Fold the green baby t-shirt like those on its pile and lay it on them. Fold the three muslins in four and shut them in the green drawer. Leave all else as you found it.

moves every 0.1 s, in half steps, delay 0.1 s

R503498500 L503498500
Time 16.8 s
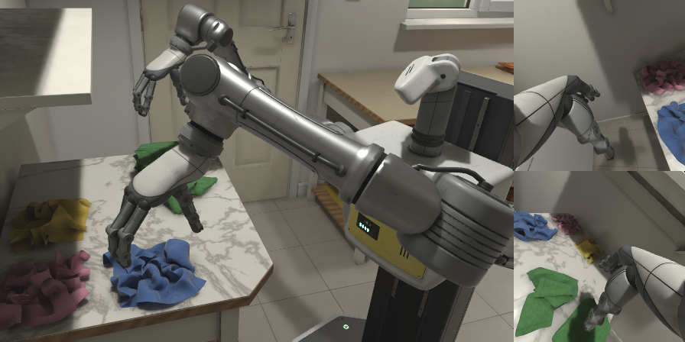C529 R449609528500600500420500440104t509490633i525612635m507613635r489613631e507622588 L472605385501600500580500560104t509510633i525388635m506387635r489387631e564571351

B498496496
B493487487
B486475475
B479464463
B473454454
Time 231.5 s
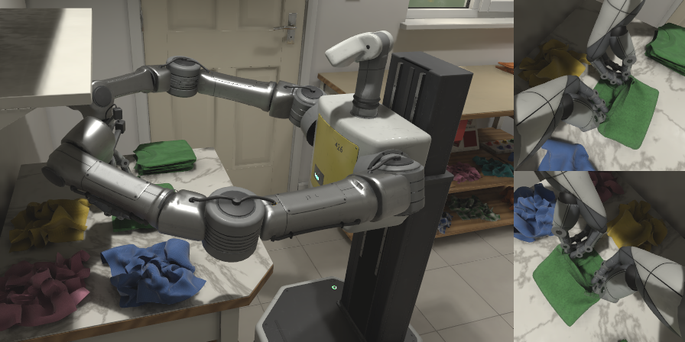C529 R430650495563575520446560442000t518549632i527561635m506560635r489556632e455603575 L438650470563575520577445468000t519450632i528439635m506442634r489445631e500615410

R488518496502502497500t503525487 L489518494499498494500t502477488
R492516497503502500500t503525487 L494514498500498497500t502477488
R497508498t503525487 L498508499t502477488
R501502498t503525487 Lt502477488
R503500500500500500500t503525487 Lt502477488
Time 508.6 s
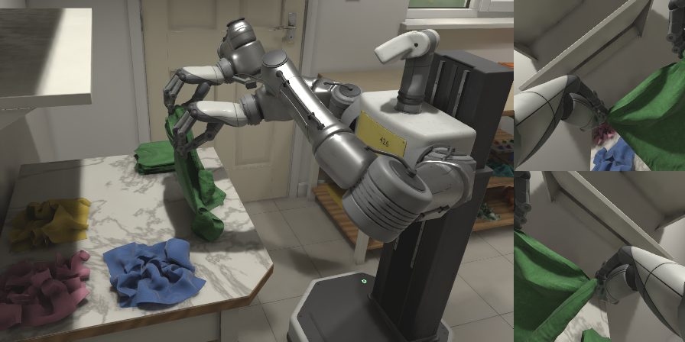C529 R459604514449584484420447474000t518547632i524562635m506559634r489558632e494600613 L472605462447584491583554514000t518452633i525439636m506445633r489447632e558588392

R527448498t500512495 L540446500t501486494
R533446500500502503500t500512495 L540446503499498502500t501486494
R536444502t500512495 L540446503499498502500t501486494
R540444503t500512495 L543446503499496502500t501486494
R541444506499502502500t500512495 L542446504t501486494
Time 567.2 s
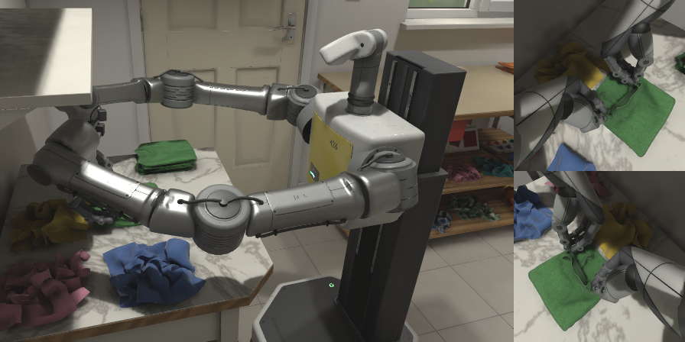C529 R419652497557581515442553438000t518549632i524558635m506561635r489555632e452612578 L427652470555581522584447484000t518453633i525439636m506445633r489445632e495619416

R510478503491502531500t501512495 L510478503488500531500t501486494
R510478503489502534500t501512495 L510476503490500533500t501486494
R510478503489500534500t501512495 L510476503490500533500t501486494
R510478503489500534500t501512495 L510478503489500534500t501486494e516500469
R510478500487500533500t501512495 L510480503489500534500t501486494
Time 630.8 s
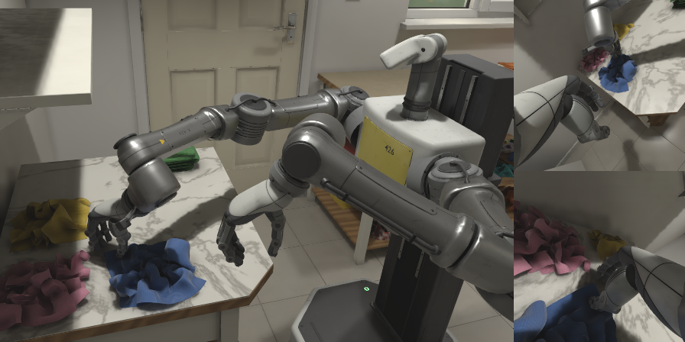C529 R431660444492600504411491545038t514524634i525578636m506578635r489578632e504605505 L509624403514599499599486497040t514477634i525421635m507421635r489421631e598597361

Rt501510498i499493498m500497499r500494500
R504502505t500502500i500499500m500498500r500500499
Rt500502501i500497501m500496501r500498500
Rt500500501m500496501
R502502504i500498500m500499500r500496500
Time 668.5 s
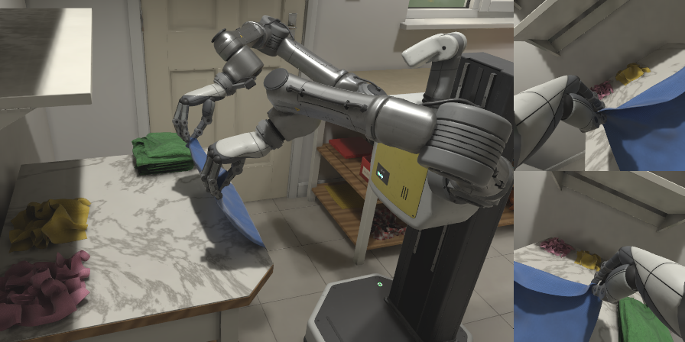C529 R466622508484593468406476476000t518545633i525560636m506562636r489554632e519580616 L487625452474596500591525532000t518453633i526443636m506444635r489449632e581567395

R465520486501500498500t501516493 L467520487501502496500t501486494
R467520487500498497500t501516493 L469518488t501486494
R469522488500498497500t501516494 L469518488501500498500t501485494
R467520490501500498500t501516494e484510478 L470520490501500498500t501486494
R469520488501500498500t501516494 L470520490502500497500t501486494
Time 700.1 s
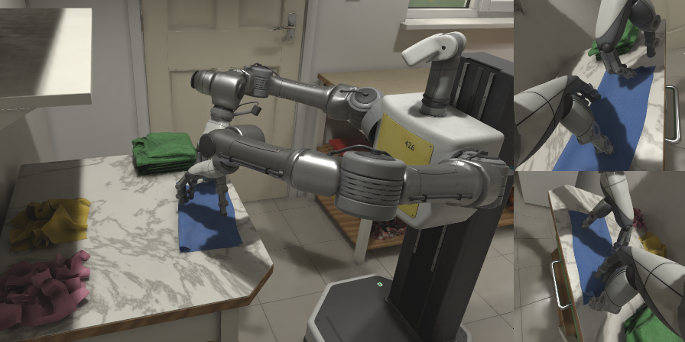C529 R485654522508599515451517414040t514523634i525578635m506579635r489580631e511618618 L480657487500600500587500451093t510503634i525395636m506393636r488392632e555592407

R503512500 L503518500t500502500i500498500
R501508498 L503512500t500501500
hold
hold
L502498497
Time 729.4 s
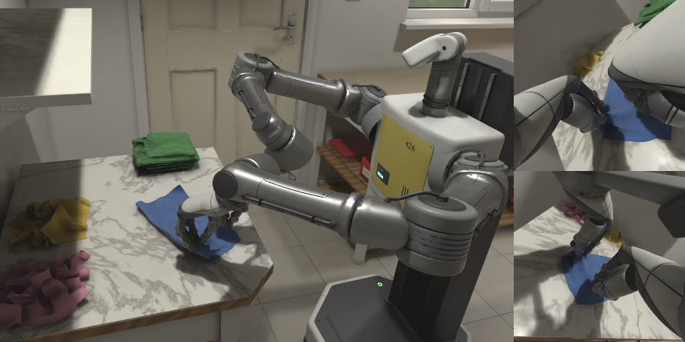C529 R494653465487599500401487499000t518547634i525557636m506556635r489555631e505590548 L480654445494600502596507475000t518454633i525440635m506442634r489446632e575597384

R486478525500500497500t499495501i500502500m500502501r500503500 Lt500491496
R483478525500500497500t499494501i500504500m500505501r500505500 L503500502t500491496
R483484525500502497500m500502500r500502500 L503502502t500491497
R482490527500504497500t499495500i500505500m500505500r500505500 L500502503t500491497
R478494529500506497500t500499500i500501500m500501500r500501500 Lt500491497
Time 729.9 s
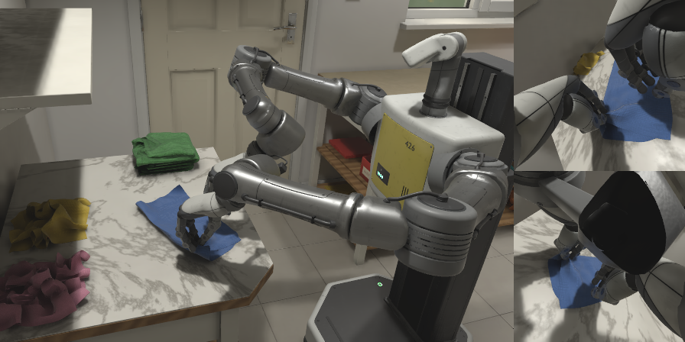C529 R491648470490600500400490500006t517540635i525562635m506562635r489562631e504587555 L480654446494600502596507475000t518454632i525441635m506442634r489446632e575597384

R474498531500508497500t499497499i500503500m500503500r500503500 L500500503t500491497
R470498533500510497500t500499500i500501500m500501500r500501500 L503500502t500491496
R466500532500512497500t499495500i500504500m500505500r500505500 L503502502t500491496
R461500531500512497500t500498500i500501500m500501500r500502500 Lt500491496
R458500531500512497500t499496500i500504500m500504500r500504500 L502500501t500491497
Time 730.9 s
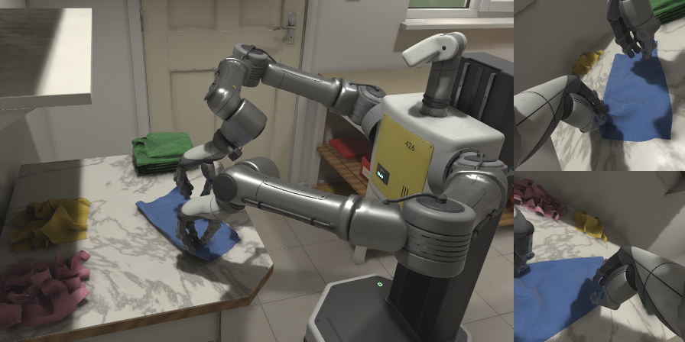C529 R471648486496600500402496518023t515531634i525570635m507570635r489571631e502590568 L480656446494600502596507475000t518453633i525440635m506442634r489446632e575598384

R461500525501512498500t499496500i500504500m500504500r500504500 Lt500491496
R463500522500512497500t500499500i500501500m500501500r500501500 L502502501t500491497
R465502519498512499500t499496500i500504500m500504500r500504500 Lt500491497
R469506517500510500500t499493500i500507500m500506500r500506500 L502502501t500491497
R473516515500510500500t498490500i500510500m500510500r500509500 L500502503t500491497
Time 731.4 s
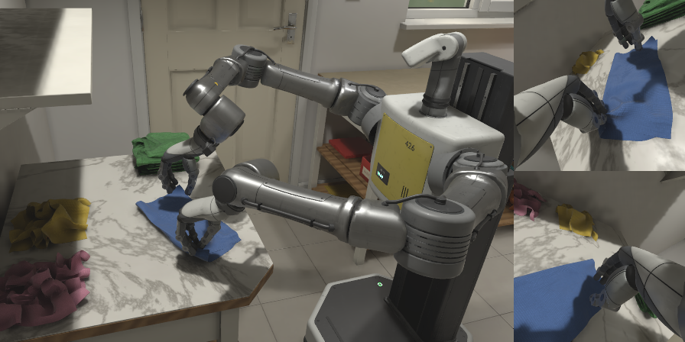C529 R462649491498600500404498528029t515528634i525573636m507574635r489574631e502591570 L480656446494600502596507475000t518454633i525441635m506442634r489446632e575598384

R476524512500510500500t498489500i500511500m500511500r500511500 L503504502t500491496
R480528510500510500500t498490500i500509500m500510500r500510500 L502502501t500491496
R488528506499510502500r500506500 L502500501t500491496
R498524503t500497499 Lt500491497
R500522503i500501500 Lt500491497
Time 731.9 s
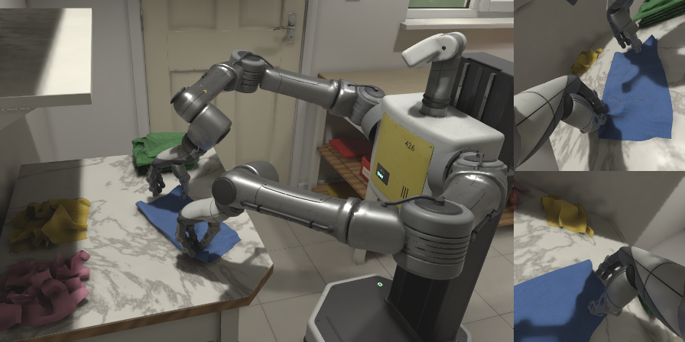C529 R456655494499600500407499536058t512514635i525588636m507588635r489589631e501595569 L479657446494600502596507475000t518454632i525441635m506442634r489446632e575598384

R502518501 Lt500491497
R502514501 Lt500491497
R502508501 Lt500491496
R502504501 Lt500491496
Lt500491496
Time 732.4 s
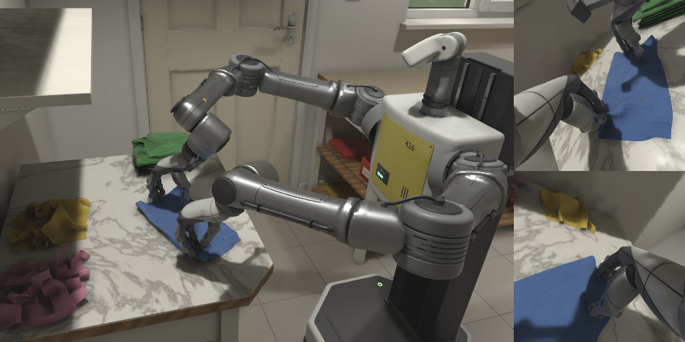C529 R455660494498600500407498537059t512513634i525588636m507589635r489589631e501597569 L479657446494600502596507475000t518454633i525440635m506442634r489446632e575598384

Lt500491497
Lt500491497
Lt500491497
R502500501 Lt500491497
R502502501 Lt500491496
Lt500491496
R503504502 Lt500491496
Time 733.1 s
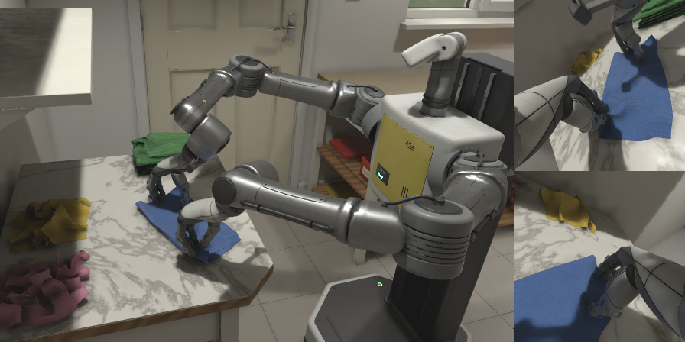C529 R455661494498600500407498537059t512513634i525588636m507589635r489589631e500598569 L479657446494600502596507475000t518454633i525440635m506442634r489446632e575598384

Lt500491497
R502504501 Lt500491497
Rt500500501 Lt500491497
Lt500491496
Rt500500501 Lt500491496
Rm500499500 Lt500491496
Rt500499500 Lt500491497
R502504501502500501500 Lt500491497
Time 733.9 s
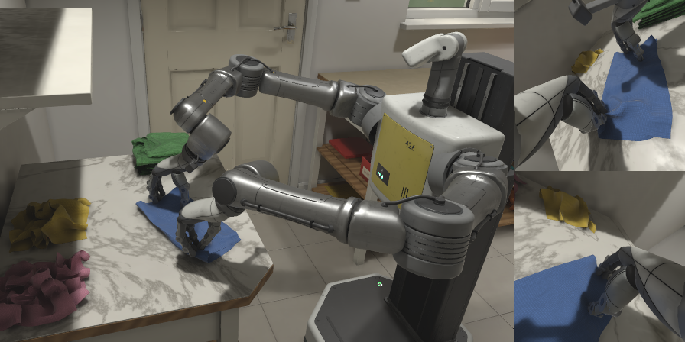C529 R455660494499600500407499537059t512513634i525589636m507589635r489589631e500598569 L480657446494600502596507475000t518454632i525441635m506442634r489446632e575598384

Lt500491497
R503502502 Lt500491497
Lt500491497
Lt500491496
Lt500491496
R502502501 Lt500491496
R500502500500498500500 L505498504500498500500t500491497
R498502499500494500500 L508500503500494500500t500491497
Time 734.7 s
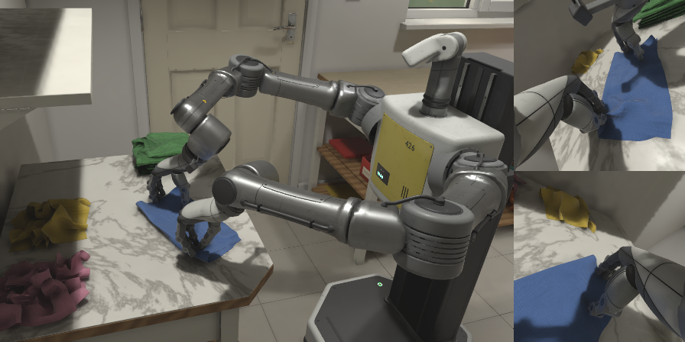C529 R455660494499600500407499537059t512513634i525589636m507588635r489589631e500598568 L480657446494600502597507475000t518454632i525441635m506442634r489446632e575598384

R494502498500490500500 L512500507499490502500t500491497
R491504496502486501500m500501500 L517500508499488502500t500491496
R490504493500482503500 L520500510500486500500t500491496
R490504493499480502500 L521500511500482500500t500491496
R489504491500480500500i500499500m500499500r500499500 L523500513500482500500t500491497
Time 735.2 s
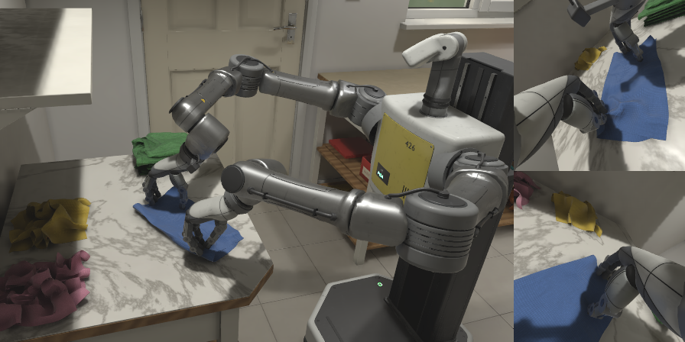C529 R454661492498600501403498526062t512511634i525589636m507589635r489589631e500598569 L483658447493600501599507485000t518454632i525441635m506442634r489446632e575596384

R490504490500480500500t500507500i500496500m500498500r500495500 L523500513500482500500t500491497
R493504490499478502500t501511500i500495500m500497500r500494500 L523500513498482499500t500491497
R493504490499478502500t501510500 L523500515498482499500t500491497
R494504491500478503500t500507499i500497499m500498500r500496500 L523498515500482500500t500491496
R494504488500480503500t500504499i500497499m500497500r500496500 L522500514500482500500t500491496
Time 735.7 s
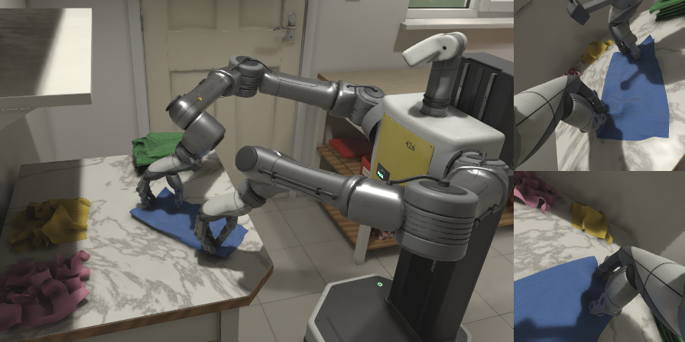C529 R451660489499600500400499508052t513516634i525584636m506586635r489583632e500599572 L489658451493600500600507501000t518454633i525440635m506442634r489446632e575592386

R495504486499480502500i500498500r500496500 L523498515500482500500t500491496
R497504485499480502500t500501500r500497500 L525498517498482499500t500491497e488484516
R498504486499478502500m500499500r500497500 L525498517498482499500t500491497e487484517
R501504486500478500500 L524500518500482500500t500491497
R501504486500480500500m500499500 L522500517500482500500t500491497
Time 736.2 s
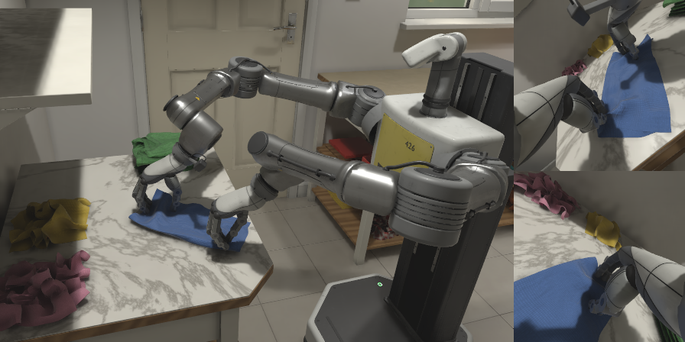C529 R450661486498600500401498489048t513518634i525581635m506583635r489578632e500600573 L495658454493600499598508518000t518454633i525440635m506442634r489446632e573588389

R505504484499480502500 L522500517500482500500t500491496
R507504485499478502500 L524498518500482497500t500491496
R507504485500478500500r500499500 L524498518498482499500t500491496
R508504483500480500500 L523498520500482500500t500491497
R509504482499480502500 L521500519500482500500t500491497
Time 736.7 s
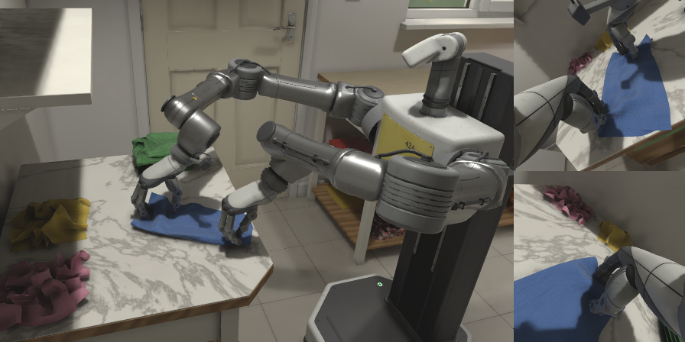C529 R451661482499600500404499471047t513518634i525581635m506582635r489577631e500602574 L501658459493600497594508533000t518454632i525441635m506442634r489446632e569586394

R509504482499478502500 L521498519500482500500t500491497
R509504482500478500500 L523500520498482499500t500491497
R510504480500480500500 L521500521498482499500t500491496
R509504479497480500500 L520500520500482500500t500491496
R510504480497478500500 L518498519500482500500t500491496
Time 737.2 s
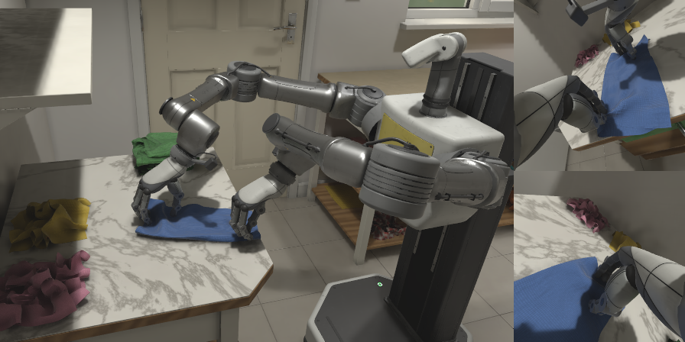C529 R453661476498600500412498452047t513518634i525581635m506582635r489576631e499604573 L506658464493600496586508550000t518454632i525441635m506442634r489446632e563584401

R512504481500478500500 L518498519500482500500t500491497
R516504479500480500500 L520500520500482500500t500491497
R516504479500480500500 L521500519500482500500t500491497
R519504479499478502500 L520498520498484499500t500491497
R517504481499480502500 L517498521498484499500t500491496
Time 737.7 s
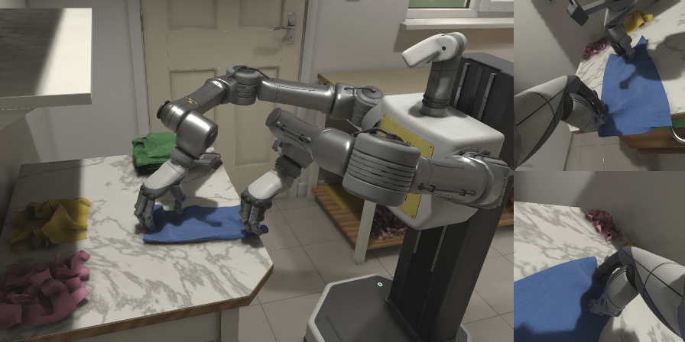C529 R456661472498600499423498437047t513518634i525581635m506582635r489576631e499606572 L511658469494600495577508563000t518453633i525440635m506442634r489446632e557583409

R518504483498482499500 L515500519501484498500t500491496
R517504485498484499500 L512500514501486498500t500491496
R511504489500488500500 L510500510500490500500t500491497
R509504492 L506498505500494500500t500491497
Lt500491497
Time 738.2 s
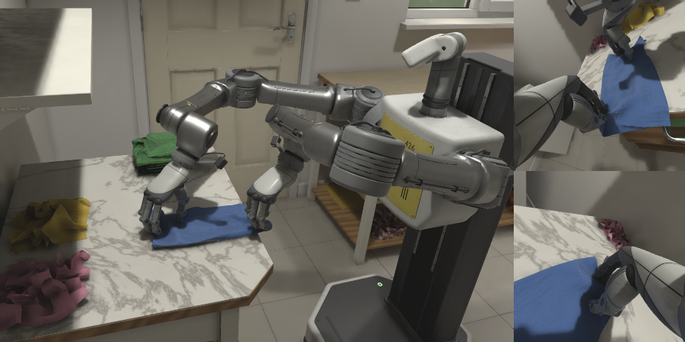C529 R459661468499600499430499428047t513518634i525581635m506582635r489576631e499608571 L514658472495600495570508571000t518454633i525440635m506442634r489446632e554583414

L503498500t500491497
Lt500491496
Lt500491496
Lt500491496
Lt500491497
L501500498t500491497
L501500496t500491497
Lt500491497
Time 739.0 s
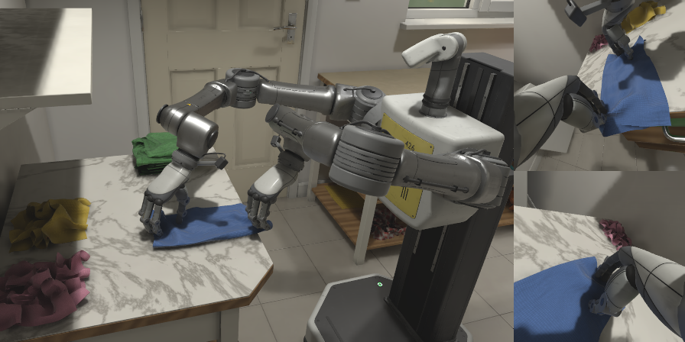C529 R459661468499600499430499428047t513518634i525581635m506582635r489576631e499608571 L514658472495600495570507571000t518453633i525440635m506442634r489446632e554583414

Lt500491496
L502500501t500491496
Lt500491496
Lt500491497
R504504501 L503500500t500491497
R507504500 L506500499t500491497
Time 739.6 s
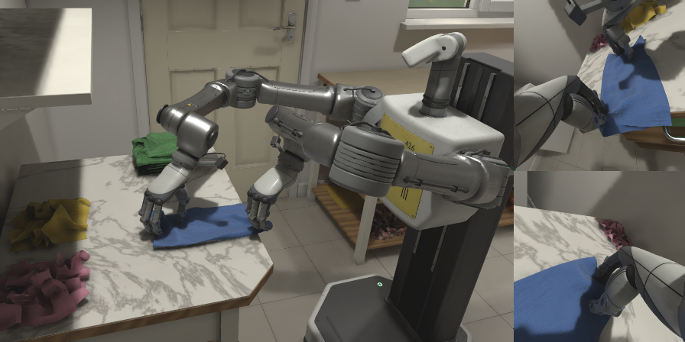C529 R459661468499600499430499428047t513518634i525581635m506582635r489576631e499608571 L514658472495600495570507571000t518454633i525440635m506443634r489446632e554584414

R509504502 L507502500500502500500t500491497
R509504502 L509504502t500491496
R507504500m500499500 L507504500502502501500t500491496
R506502502i500499500 L504502501499502502500t500493498i498507498m500501500r500499500
R504500501 L504500501499502502500t499499500i499503499m500499500r500496500
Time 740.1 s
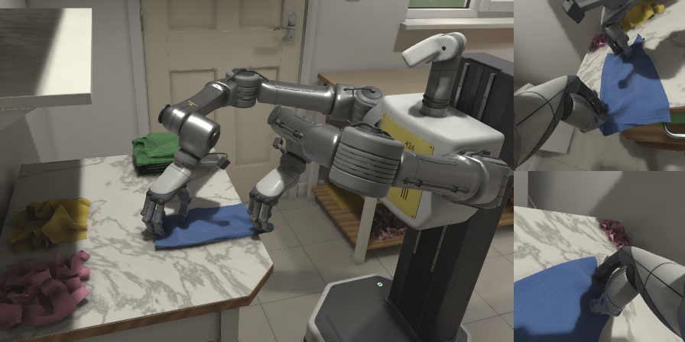C529 R460661468499600499430498428046t514519634i525582635m506582635r489576631e499608572 L515659472495600495571507570000t518454633i525440635m506443634r489446632e554584413

R502498501 L504500501499502502500t498508501i500497500m500494501r500492500
R502494501 L504500501499502502500t499506501i500499500m500497501r500495500
R503490500 L504500501499502502500t498509501i500496500m500495501r500494500
R503488500i500502500m500502500r500503500 L504500501499504502500t499503501i500498501m500498501r500497500
R503486500t499497500i500505500m500505500r500510500 L504498501t499505500i500495500m500495500r500495500
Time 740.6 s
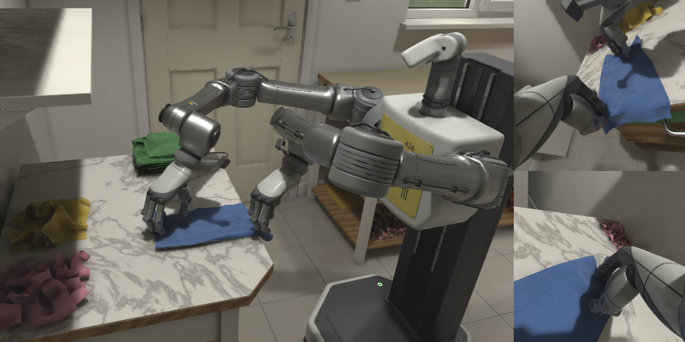C529 R460660468499600499430499428046t513519634i525581635m506581635r489576631e499607572 L515660472493600494572509569006t517460634i525439635m506438635r489439631e554584414

R502486501t499494500i500508500m500508500r500511500 L504496501500504500500t500501500i500499500m500499500r500499500
R502484501i500506500r500510500 L504496501499504502500t499503500i500496500m500497500r500496500
R503484502r500505500 L504496501499504502500t500501500i500499500m500499500r500499500
R503482502 L504496501499504502500t499504500i500496500m500496500r500496500
R503482502 L504494501499504502500t500501500i499500500m500499500r499500500
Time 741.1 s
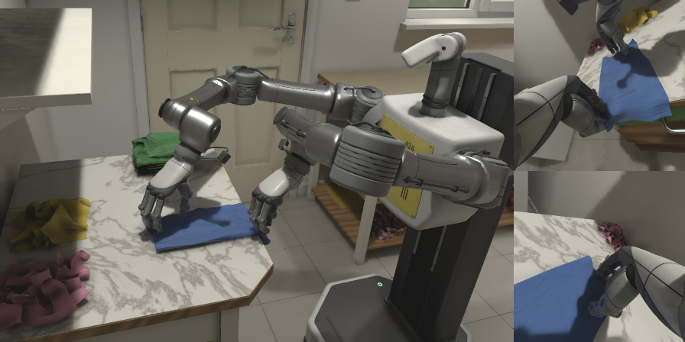C529 R460657469499600499430498428059t513513634i525588635m506589635r489589632e499606572 L516659473492599494574510566015t516465634i525434636m506434635r489433631e554583413

R506480509498502503500 L502490501498508503500t499503500i500497500m500497500r500497500
R507478520495504506500 L502484501496510505500t500501500i500499500m500499500r500499500
R509474534492506507500 L503476500495512506500t499504500i500496500m500496500r500496500
R514472548492508507500 L503468500495514506500t500501500i500499500m500499500r500499500
R521474554494508505500 L501466498495514506500t499503500i500497500m500497500r500496500
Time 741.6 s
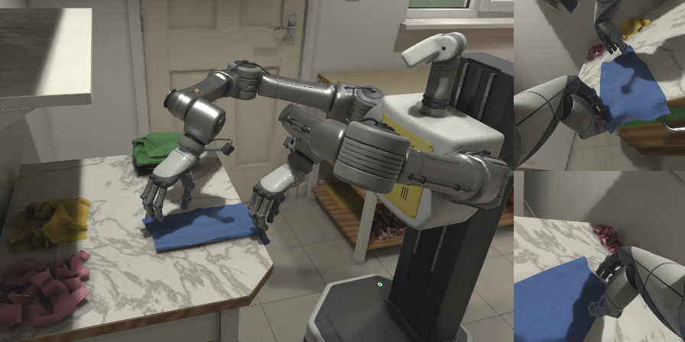C529 R461652473495600496429494430060t512513634i525589635m506589635r489589632e500603578 L516656473489599492579514560021t515468634i525431635m506431635r489430631e556580413

R527476553495508506500 L501466498495514506500t500501500i500499500m500499500r500499500
R535484547491508508500 L500472497496516509500t499504500i500496500m500496500r500496500
R544490538489508511500 L498478496496518512500t500501500i500499500m500499500r500500499
R558496532488510516500 L495486494493520515500t499503500i500497500m500497500r500497500
R573500530488512519500 L492490491492520517500t500501500i500499500m501500500r500499500
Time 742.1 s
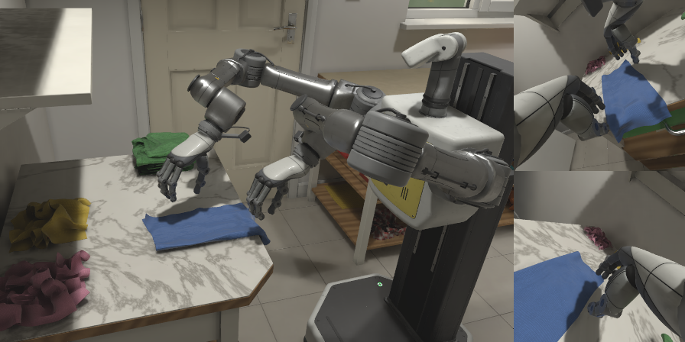C529 R468647485487598488425482437060t512513634i525589635m506589635r489589632e503599594 L515649472480597490585523547029t515472634i525427635m506427635r489426631e561575409

R580500531487510517500 L489492489492520517500t499504500i500496500m500496500r500496500
R578500530488508516500 L486494489493518515500t500501500i500499500m500499500r500499500
R561500522490508513500 L489498491494514511500t500503500i500497500m500497500r500497500
R543502513494506508500 L492500494497510508500t499505500i500495500m500495500r500494500
R522500507 Lt499509500i500491500m500491500r500491500
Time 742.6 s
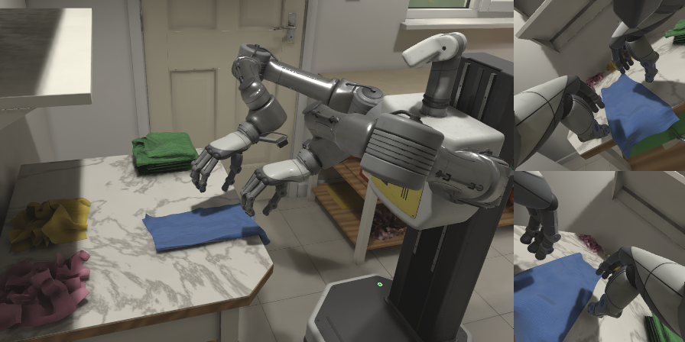C529 R486647492471593479424464447060t512513634i525589635m506589635r489589632e506597602 L511647470466593488588536531034t514474634i525424635m507424635r489424631e564575405

Lt499509500i500492500m500491500r500492500
R503498500 Lr500495500
hold
Li500499500
hold
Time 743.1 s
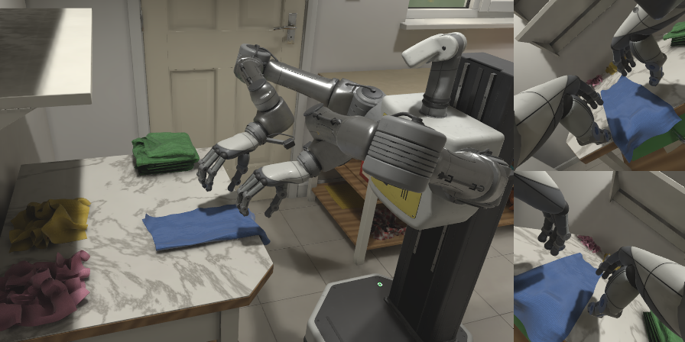C529 R488647493469593478423462448060t512513634i525589635m506589635r489589632e506597603 L511647469464593488588538529055t513485634i525414636m507414635r488414631e565575404

hold
R504500498
hold
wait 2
B498500500
B488499500
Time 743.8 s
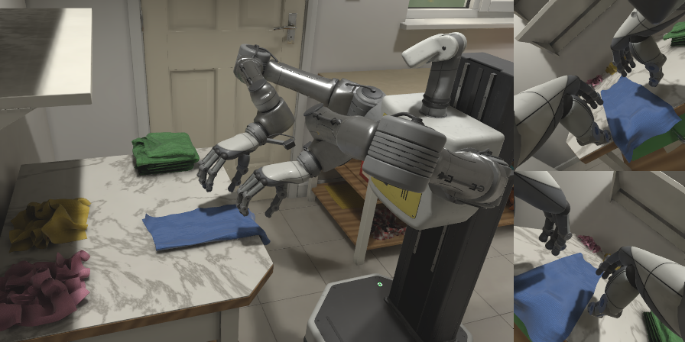C529 R488647493469593478423462448060t512513634i525589635m506589635r489589632e506598602 L511647469464593488588538529055t513485634i525414635m507413635r488413631e565575404

B474498499
B464498498
R509492504500500503500 B467498498
B480499499
hold
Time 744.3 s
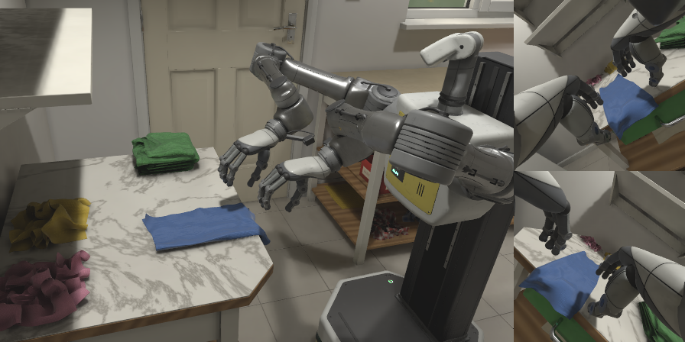C529 R503646499468592478424461448060t512513634i525589635m506589635r489589632e520597608 L525646476463592488588539529055t513485634i525414635m507413635r488413631e577575410

hold
hold
hold
hold
hold
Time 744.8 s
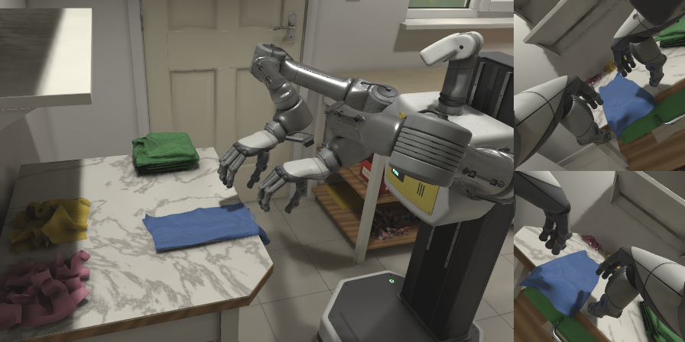C529 R501647499469593479423462448060t512513634i525589635m506589635r489589632e519597608 L523647475464593488588538529055t513485634i525414635m507413635r488413631e577575410

R500500497
hold
hold
hold
R508502499499500502500 L501502498500504503500i500499500r500499500
